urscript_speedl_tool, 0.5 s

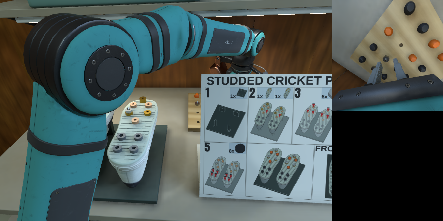R 248 424 712, 1 99 14, -60 12 -79, 31. Base. Camera 478, -3 55 83, 100 5 0

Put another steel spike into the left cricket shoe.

speedl(in_tool([0.003, -0.006, 0.002, -0.01, 0.00, -0.02]), a=5)
rq_move(182)
set_base([0.000, 0.000, 0.000])
